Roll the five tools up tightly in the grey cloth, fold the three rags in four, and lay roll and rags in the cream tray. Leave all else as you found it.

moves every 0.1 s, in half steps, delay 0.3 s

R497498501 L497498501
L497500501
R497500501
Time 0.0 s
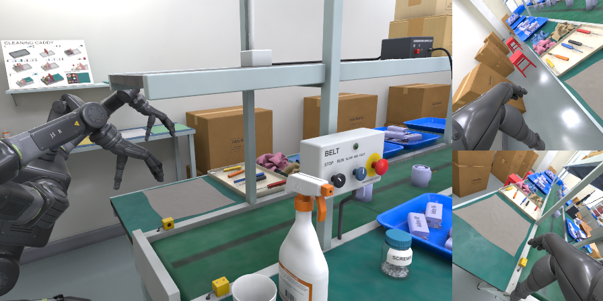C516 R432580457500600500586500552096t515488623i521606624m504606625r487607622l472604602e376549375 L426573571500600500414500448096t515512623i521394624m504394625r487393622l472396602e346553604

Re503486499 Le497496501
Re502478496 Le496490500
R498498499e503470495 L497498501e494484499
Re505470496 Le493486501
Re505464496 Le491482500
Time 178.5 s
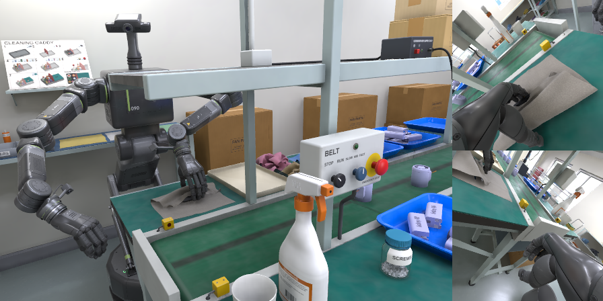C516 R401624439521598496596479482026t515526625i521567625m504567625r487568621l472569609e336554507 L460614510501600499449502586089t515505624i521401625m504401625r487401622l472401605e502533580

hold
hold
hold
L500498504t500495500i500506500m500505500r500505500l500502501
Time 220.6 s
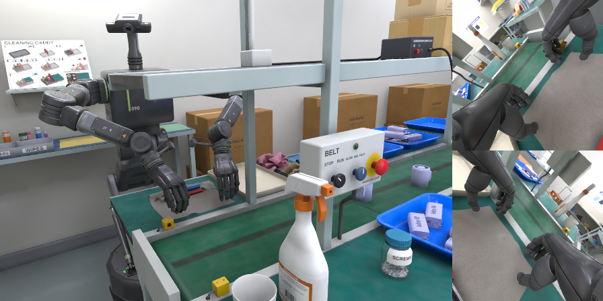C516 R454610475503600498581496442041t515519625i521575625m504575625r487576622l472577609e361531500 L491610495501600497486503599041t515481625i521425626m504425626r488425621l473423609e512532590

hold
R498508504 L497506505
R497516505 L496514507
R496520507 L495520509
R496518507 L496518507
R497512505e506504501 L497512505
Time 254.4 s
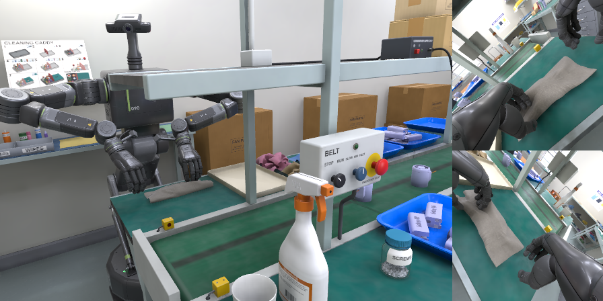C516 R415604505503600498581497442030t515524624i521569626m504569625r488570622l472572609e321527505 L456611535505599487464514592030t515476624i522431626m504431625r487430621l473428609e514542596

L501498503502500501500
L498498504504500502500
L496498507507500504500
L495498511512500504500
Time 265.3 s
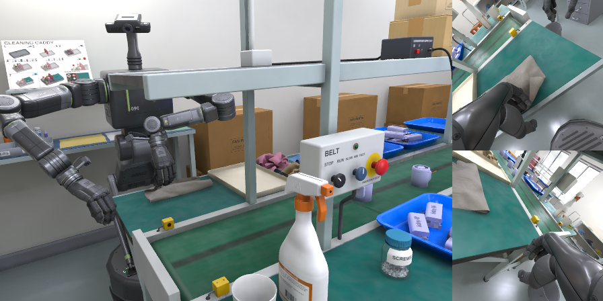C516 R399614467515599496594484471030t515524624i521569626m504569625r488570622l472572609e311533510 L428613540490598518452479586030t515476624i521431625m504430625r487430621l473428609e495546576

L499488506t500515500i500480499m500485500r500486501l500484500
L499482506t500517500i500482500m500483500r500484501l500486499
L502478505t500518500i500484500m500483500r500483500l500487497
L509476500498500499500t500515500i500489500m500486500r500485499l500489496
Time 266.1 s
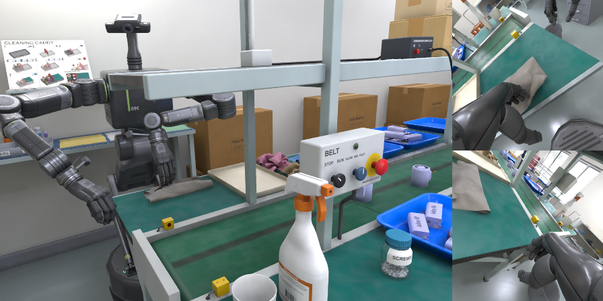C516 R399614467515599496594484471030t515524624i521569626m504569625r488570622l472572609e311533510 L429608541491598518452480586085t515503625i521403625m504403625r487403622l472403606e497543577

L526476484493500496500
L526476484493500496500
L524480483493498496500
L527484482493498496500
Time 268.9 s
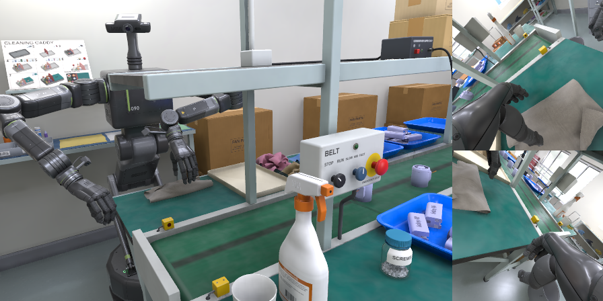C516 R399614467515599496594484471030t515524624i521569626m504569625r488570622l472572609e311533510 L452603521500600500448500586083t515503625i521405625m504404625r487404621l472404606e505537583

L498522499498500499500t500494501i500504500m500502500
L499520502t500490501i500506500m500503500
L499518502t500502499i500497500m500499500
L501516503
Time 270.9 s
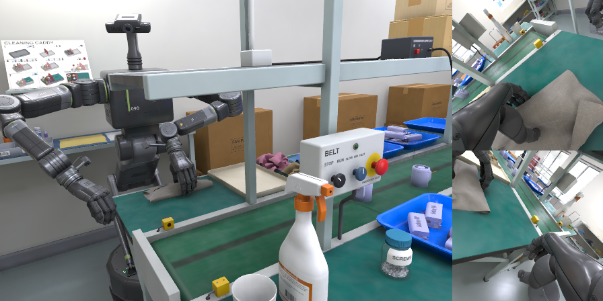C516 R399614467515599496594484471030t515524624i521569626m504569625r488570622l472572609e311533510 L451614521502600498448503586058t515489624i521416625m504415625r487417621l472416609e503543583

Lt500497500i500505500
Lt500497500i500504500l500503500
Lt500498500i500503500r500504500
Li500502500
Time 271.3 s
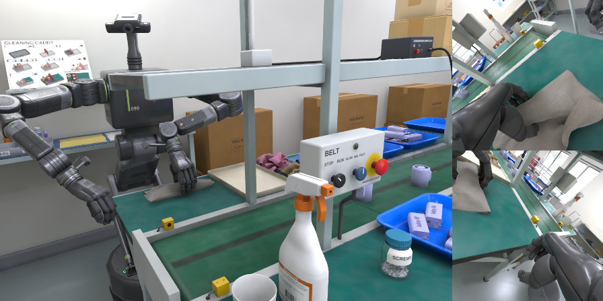C516 R399614467515599496594484471030t515524624i521569626m504569625r488570622l472572609e311533510 L451613521502600498448503586049t516484624i521420625m504420625r487422622l472423609e503543582

Lt499498500m500501500
Li500501500
hold
Lt500498500
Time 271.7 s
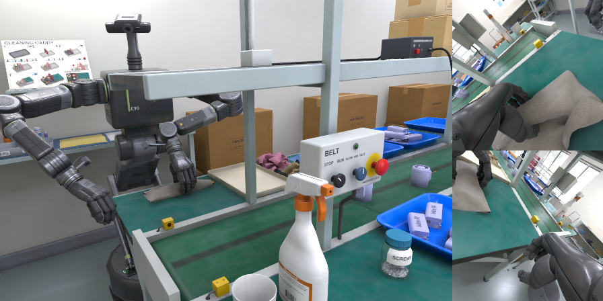C516 R399614467515599496594484471030t515524624i521569626m504569625r488570622l472572609e311533510 L451613521502600498448503586050t516486624i521421625m504422625r487424622l472425609e503543582

Lt500494499i500503499m500502500
L500498504498500499500t500489499i500506500m500503500
L499498506t500484498i500508499m500504500r501503500
L499498506496500498500l500501500
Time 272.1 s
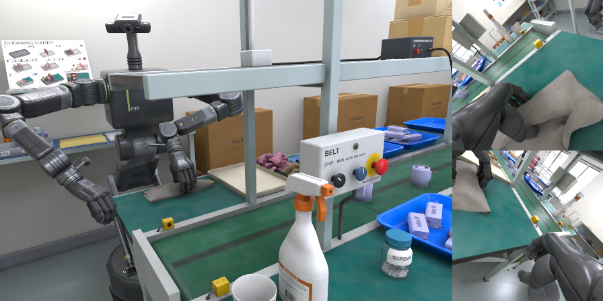C516 R399614467515599496594484471030t515524624i521569626m504569625r488570622l472572609e311533510 L451613521502600498448503586050t515487624i521421625m504422625r487424622l472425609e503543582

L499498506496500498500t500484498i499509499m500505499
L499500506496500498500t501485498m500505499r500504500l500502500
L497498505i500506500m500505500r500505500l500505500
L497498505498500499500t500498500i500505500m500504500r500505500
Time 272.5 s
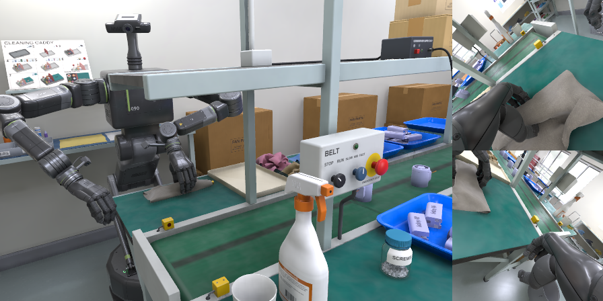C516 R399614467515599496594484471030t515524624i521569626m504569625r488570622l472572609e311533510 L451613522503600496449505586037t515477624i521426625m504424625r488426622l472425609e503543583

L500498504498500499500t500499500i500504500m500503500l500504500
Lt499499500r500504499l500503500
Lt500499500m500502500r500504499
Lt499500500
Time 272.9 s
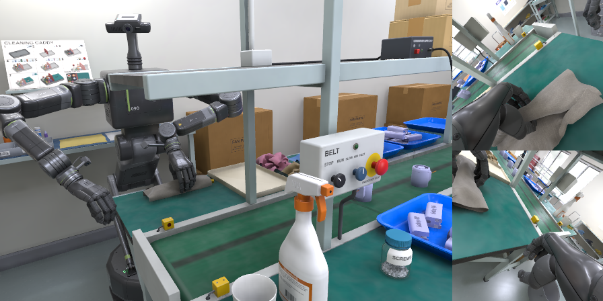C516 R399614467515599496594484471030t515524624i521569626m504569625r488570622l472572609e311533510 L450613522504600494449507585032t516475624i521428625m504428625r488430622l472430609e503544582

Li500502500r500503500
hold
Lt500499500
Ll500501500
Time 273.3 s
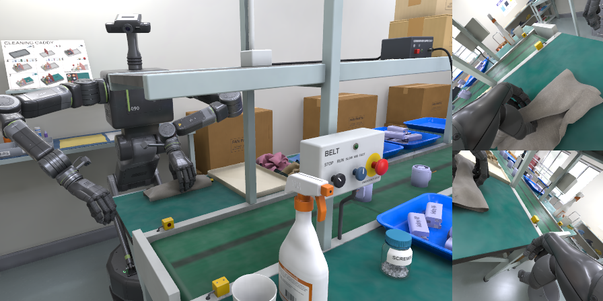C516 R399614467515599496594484471030t515524624i521569626m504569625r488570622l472572609e311533510 L450613522504600494449507585033t515477624i521429625m504429625r488432622l472432609e503544583

Lt500499500
Lt500499500i500501500
Lt500503500i500497500m500496500r500497500l500495501
L500500500t500510500i500490500m500489500r500488500l500487501
L501498498t500514500i500485500m500485500r500482500l500483500
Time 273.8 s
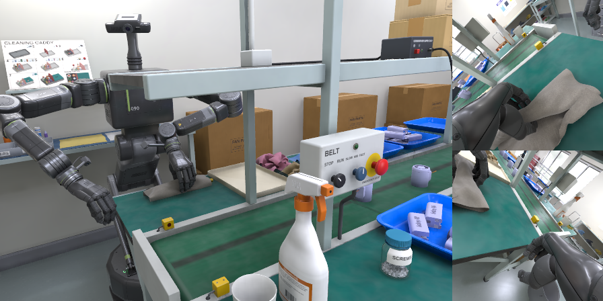C516 R399614467515599496594484471030t515524624i521569626m504569625r488570622l472572609e311533510 L450613522504600494449507585033t515478624i521429626m504430625r488433622l472433609e503544583

L504498497t500512500m500488500r500484500l501484499
L504498497t500509500
L504498497t500504500
L504498497
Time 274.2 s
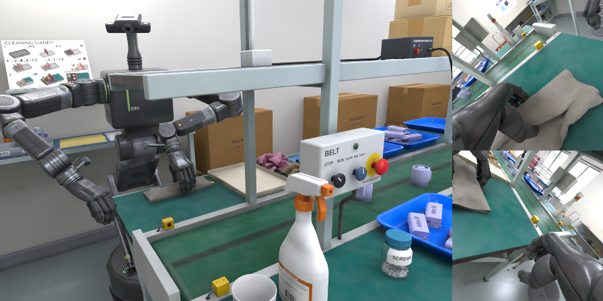C516 R399614467515599496594484471030t515524624i521569626m504569625r488570622l472572609e311533510 L451613522504600494449507586059t515490624i521415626m504416625r488417622l472415610e503544582

L504498497501500503500
L504498497
L504496497
L504496497
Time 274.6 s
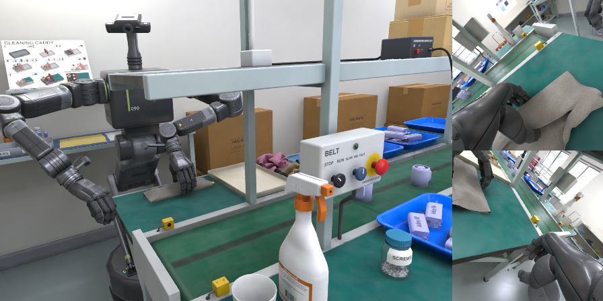C516 R399614467515599496594484471030t515524624i521569626m504569625r488570622l472572609e311533510 L451613521504600495449506586065t515494624i521414626m504414625r488413622l473411609e503544583

Lt500499500
L503498499
hold
hold
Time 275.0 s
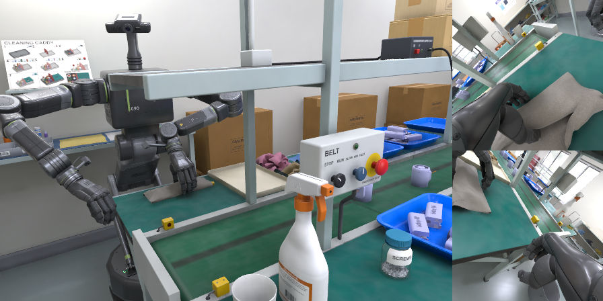C516 R399614467515599496594484471030t515524624i521569626m504569625r488570622l472572609e311533510 L452613520503600495448506585065t515494624i521414626m504414625r488413622l473411609e503543583

hold
hold
Lt500494500i500504500m500506500r500505500l500504500
Lt500488500i500510500m500511500r500511500l500509500
L500498504t500488500i500511500m500512500r500512500l500510500
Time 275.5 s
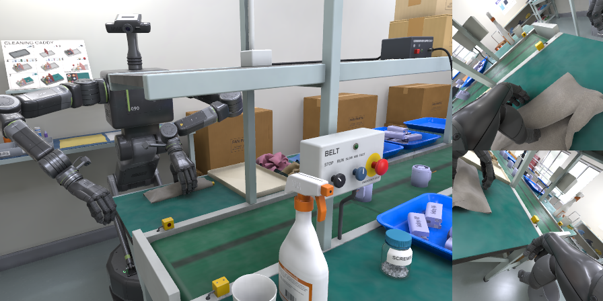C516 R399614467515599496594484471030t515524624i521569626m504569625r488570622l472572609e311533510 L452613520503600495448506585064t515493624i521414626m504414625r488413622l473411609e503543583

L497498505t500489500i500511500m500512500r500512500l500510499
L496498507t500501500i500506500m500505500r500504499l500505500e497494496
L496500507t500494499i500503499m500501499r500502499l500503500
L498500508502500501500t501488499i500505499m500502499r500502500l500502500
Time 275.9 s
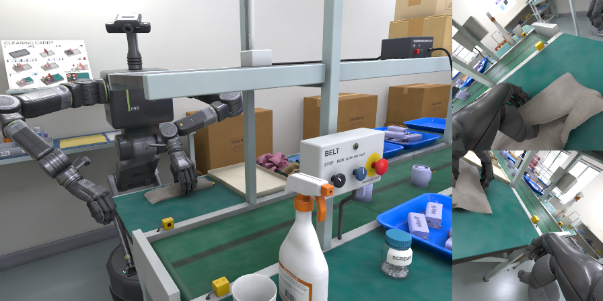C516 R399614467515599496594484471030t515524624i521569626m504569625r488570622l472572609e311533510 L452613520503600495448506585049t515486625i521421626m504423626r488424622l473421610e503543583

L498500508t501484498i500506499m500503499r500502500
L498500508
L498500508
L498500508i500508499
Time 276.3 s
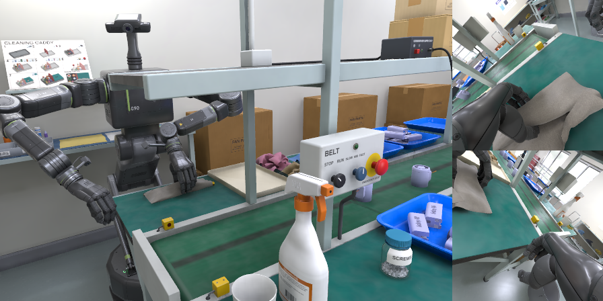C516 R399614467515599496594484471030t515524624i521569626m504569625r488570622l472572609e311533510 L451613521503600495448506586048t515486624i521422626m504423625r487427622l473426609e503543582

L498502508
L498502508l500501500
L497502510
hold
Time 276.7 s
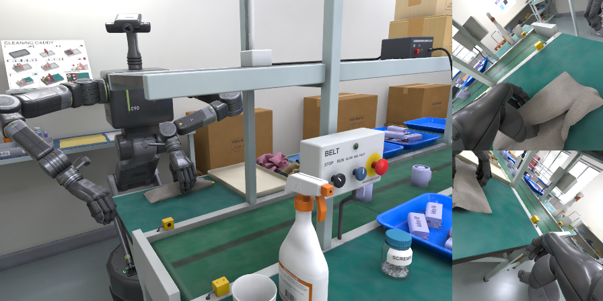C516 R399614467515599496594484471030t515524624i521569626m504569625r488570622l472572609e311533510 L451613522503600495449506586048t516486624i521422626m504423626r487427622l473427609e503543583

hold
L499502506
hold
hold
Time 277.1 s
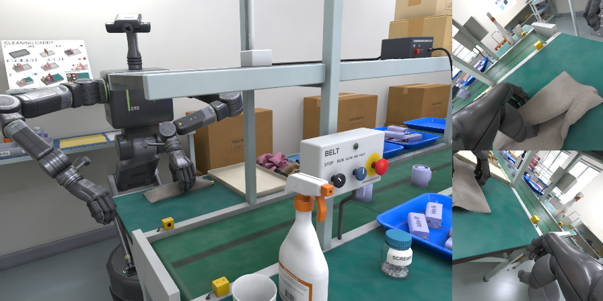C516 R399614467515599496594484471030t515524624i521569626m504569625r488570622l472572609e311533510 L450613522503600495448506585048t516486624i521422626m504423625r487427622l473428609e503543583

Lt500488499i500507499
Lt500492499i500505499m500504499
hold
hold
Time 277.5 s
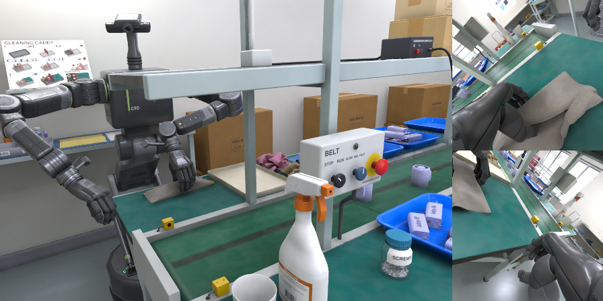C516 R399614467515599496594484471030t515524624i521569626m504569625r488570622l472572609e311533510 L450613523503600495448506585047t516485624i521422626m504423625r487427622l473428609e503543583

hold
hold
L498500504
L498496504503500499500
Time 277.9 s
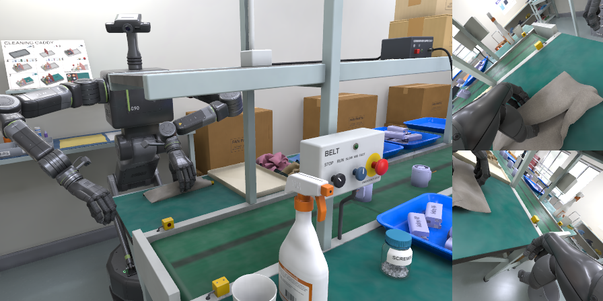C516 R399614467515599496594484471030t515524624i521569626m504569625r488570622l472572609e311533510 L450613523503600495448506585047t516486624i521422625m504423625r487427622l473428609e503543583

L498492504
L501486503503500499500
L501484503501500498500i500505500r500502500
L502484501502500496500t500493500i500505500
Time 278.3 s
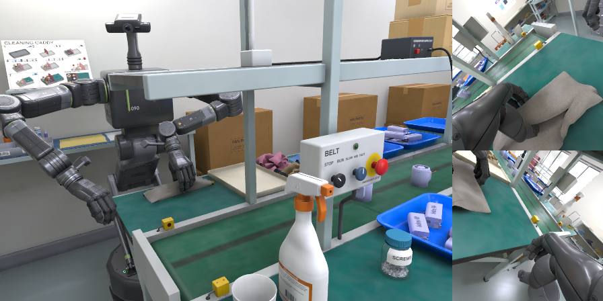C516 R399614467515599496594484471030t515524624i521569626m504569625r488570622l472572609e311533510 L450612523504600496448505586046t515485624i521423625m504424625r487428622l473428609e503543582

L500484500t500493500i500504500m500502500r500502500l500502500
L500484500501500498500t500493499i500505499m500503500r500503500l500503500
L499484502501500498500t500491498i500506499m500504500r500504500l500503500
L501484503502500496500t500491498i500506499m500504500l500503500
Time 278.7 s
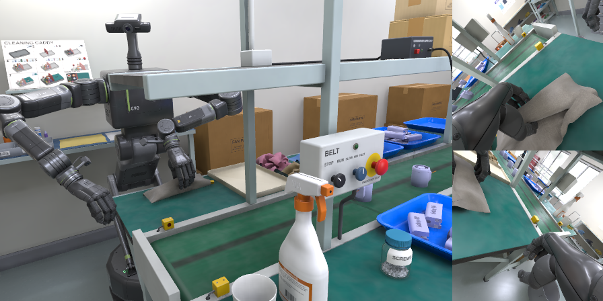C516 R399614467515599496594484471030t515524624i521569626m504569625r488570622l472572609e311533510 L450610523505600498449505586036t516478624i521427625m504427625r487430622l473428609e503541581

L501484503i500506500r500503500
L499488502t500492499m500503500r500503500l500502500
Lt500494499i500505499m500504499r500503500l500503500
Lt501494499r500503500
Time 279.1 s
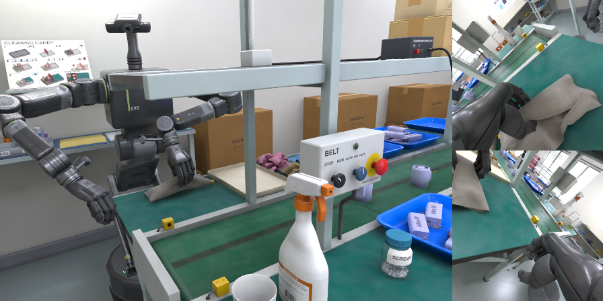C516 R399614467515599496594484471030t515524624i521569626m504569625r488570622l472572609e311533510 L450607523507600499449505586025t515472623i521432625m504431625r487433622l473432609e502539581

Lt501493499i499506499m500504499r500503500l500503500
hold
hold
Li500506499m500504500r500502500l500501500
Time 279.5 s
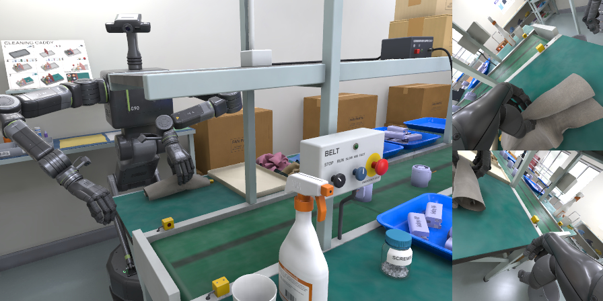C516 R399614467515599496594484471030t515524624i521569626m504569625r488570622l472572609e311533510 L450606523507600499449505586024t515472623i521433625m504433625r487436622l472435609e502539581

Lt500494499i500505499l500501500
Lt500495499i500504499m500503500l500502500
Lt500496499r500502500
L501498503t500497500i500503500
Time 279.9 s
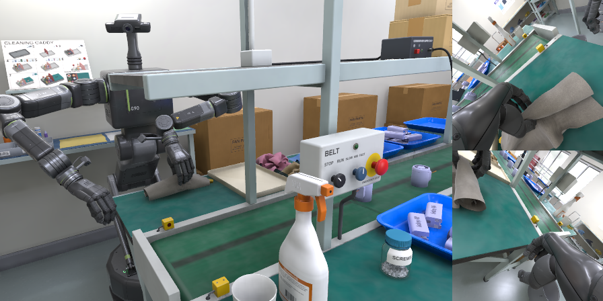C516 R399614467515599496594484471030t515524624i521569626m504569625r488570622l472572609e311533510 L450606523507600499449505586024t515473624i521433625m504434625r487438622l472436609e502539581

hold
Lt500498500i500502500
Lt500497499i500503499r500501500l500501500
Lt500493498i500504499m500503499
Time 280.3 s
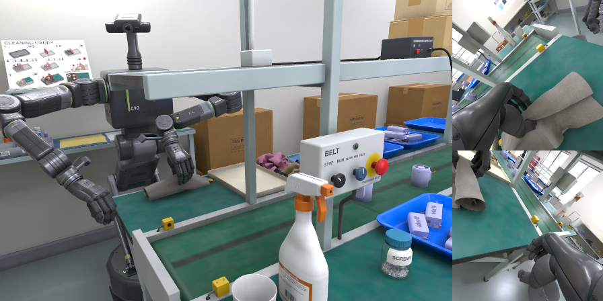C516 R399614467515599496594484471030t515524624i521569626m504569625r488570622l472572609e311533510 L450606523507600499449505586024t515474625i521434626m504434625r487440622l472438609e502539581

L501496503501500498500t501489498i500506499m500504499l500501500
L501494503502500496500t501487497i500507498m500505499
L501490503502500496500
L501490503503500495500t501487497i500508498r500501500l500501500e494486490
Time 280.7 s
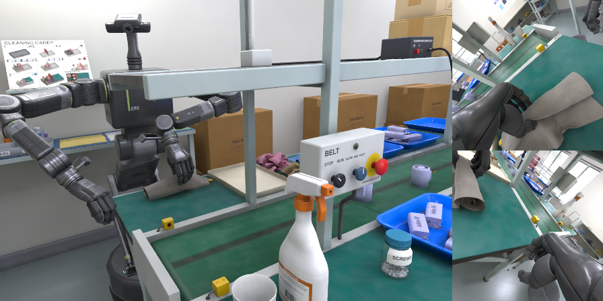C516 R399614467515599496594484471030t515524624i521569626m504569625r488570622l472572609e311533510 L450606523507600499449505586024t515474624i521434626m504435625r487441622l472439609e502539581

L501488503503500495500
L502488501503500495500
L502488501503500495500m500505498
L501490503503500495500i499509498r500501500
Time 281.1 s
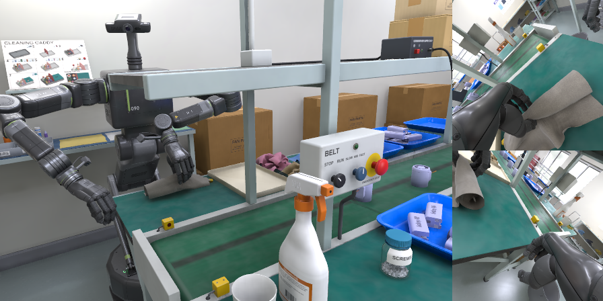C516 R399614467515599496594484471030t515524624i521569626m504569625r488570622l472572609e311533510 L450605523511599501449505586023t515473624i521434626m504435626r487441622l472440609e501537579

L501490503503500495500l500501500
L501488503503500495500t501487497
L503488504503500495500
L501490503
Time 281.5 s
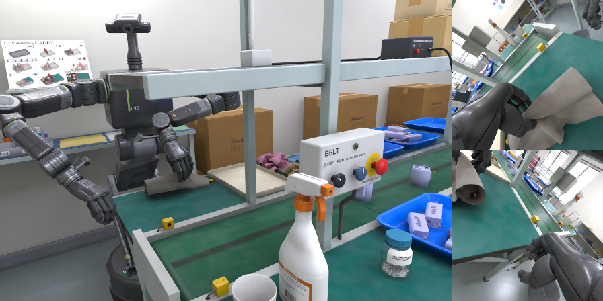C516 R399614467515599496594484471030t515524624i521569626m504569625r488570622l472572609e311533510 L450603523514599503449505586022t515472624i521434626m504437625r487442622l472440609e500536578

L501492503502500496500t500489497
Li500509498
Lt500491498i500508498r500501500
Lt501492498m500502500
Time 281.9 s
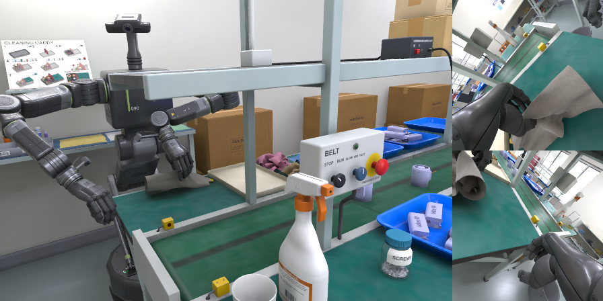C516 R399614467515599496594484471030t515524624i521569626m504569625r488570622l472572609e311533510 L451602523517598505449505586021t516472624i521433626m504438625r487442622l472441609e499535577

Ll500501500
Lt500505502i500497501m500497501r500494500l500495500
Lt499506502l500494500
hold
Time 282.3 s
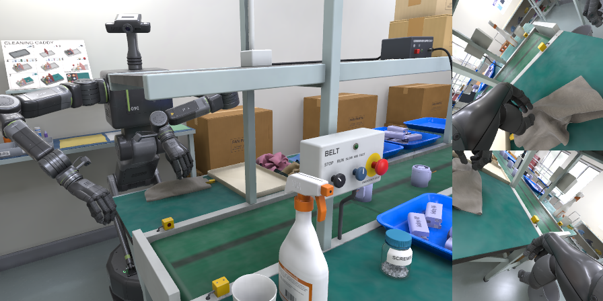C516 R399614467515599496594484471030t515524624i521569626m504569625r488570622l472572609e311533510 L451601523518598505449505586008t516463622i521441624m504440625r487443622l472441609e499534576

hold
hold
hold
hold
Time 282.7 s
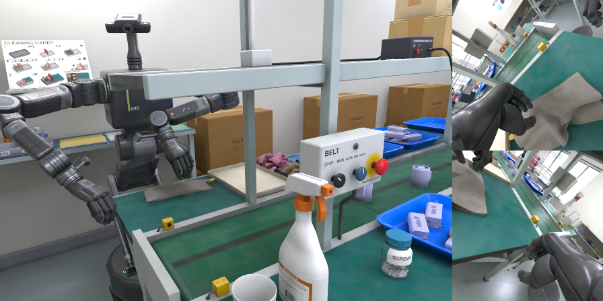C516 R399614467515599496594484471030t515524624i521569626m504569625r488570622l472572609e311533510 L451601523518598505449505586016t515469624i521438625m504437625r487437622l472435609e499534576

hold
L499498506497502501500t500498500i500501500r500503499l500503500
L498500513493504501500t501494499i500503500m500501500
L498504521488506501500t500497500i500502500m500502500r500503500
L498506526486508502500t500498500m500501500
L498506526486510502500t500495499i500503499m500502500
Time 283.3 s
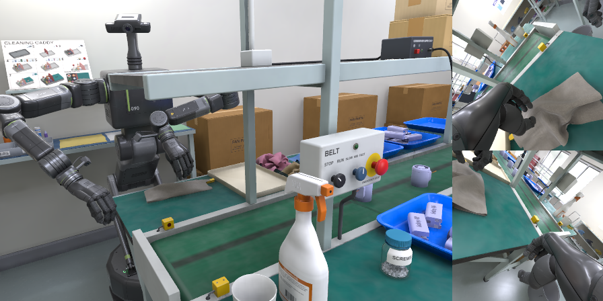C516 R399614467515599496594484471030t515524624i521569626m504569625r488570622l472572609e311533510 L451601524518598504450506586015t515468624i521438625m504437625r487439622l472437609e499535577

L495506527486510502500t500499500i500501500m500501500
L495506527486508502500t500496499i500503500e512506513
L495506527485508503500t500502501i500500501m500502500e512506513
L496506525485510503500
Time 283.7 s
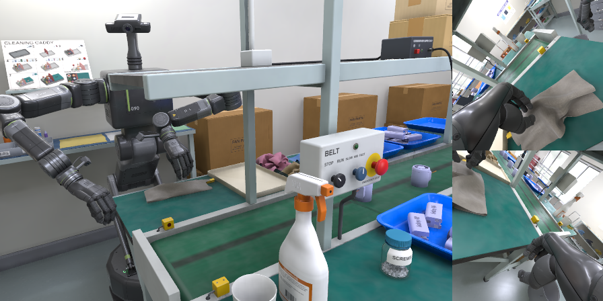C516 R399614467515599496594484471030t515524624i521569626m504569625r488570622l472572609e311533510 L450603528517598493455514588008t515463624i521441625m504439625r487441622l472438609e502537580

L495508527486510502500i500499500m500501500
L495506527486510502500
L495506527486510502500
L497506523487508503500
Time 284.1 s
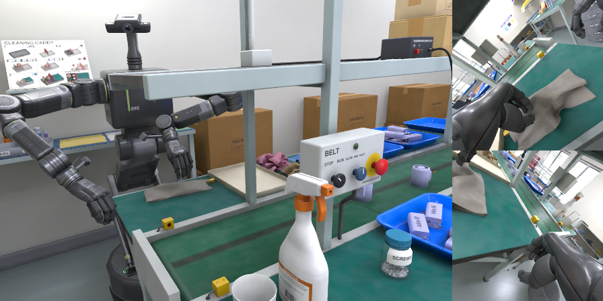C516 R399614467515599496594484471030t515524624i521569626m504569625r488570622l472572609e311533510 L449604532514597482460522589008t515464624i521442626m504441625r487441622l472438609e505539583

L497504519490506502500
hold
hold
hold
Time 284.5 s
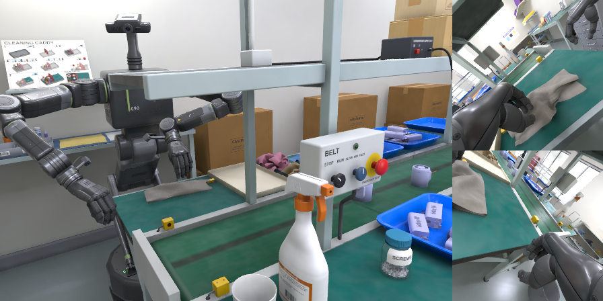C516 R399614467515599496594484471030t515524624i521569626m504569625r488570622l472572609e311533510 L448606536512595473466530589008t515465625i521441626m504441625r487441622l472438609e507541586

L502502501498498499500
L502506501
L502512501496498498500
L500516500494498499500
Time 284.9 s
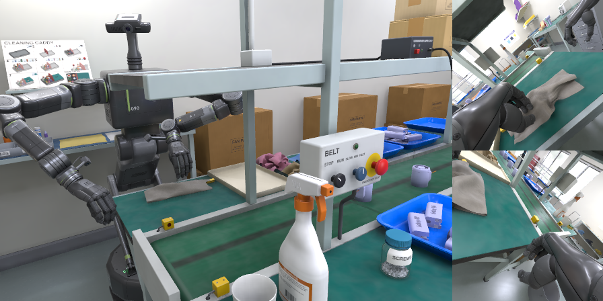C516 R399614467515599496594484471030t515524624i521569626m504569625r488570622l472572609e311533510 L448606537512595471466531589008t515465625i521441626m504441625r487441622l472438609e507542586

L499518502492496498500e487516491
L500518500492496498500
L500516500493496496500
L500516500495496497500
